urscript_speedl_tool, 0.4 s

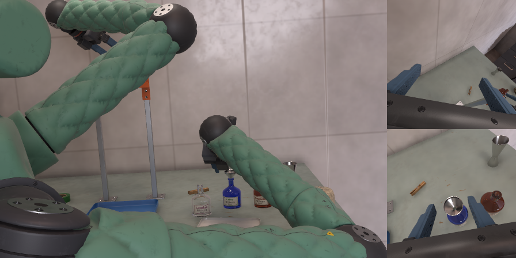R 80 346 1361, 17 65 74, 97 2 -24, 60. L -270 -16 1610, 62 58 52, 65 -1 -76, 110. Camera 465, -1 16 99, 100 7 0

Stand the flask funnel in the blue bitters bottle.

speedl(in_tool([0.023, -0.003, -0.165, 0.00, 0.00, 0.00]), a=5) # right
rq_move(115) # right
speedl(in_tool([0.000, 0.000, -0.001, 0.00, 0.00, 0.00]), a=5) # left
rq_move(0) # left
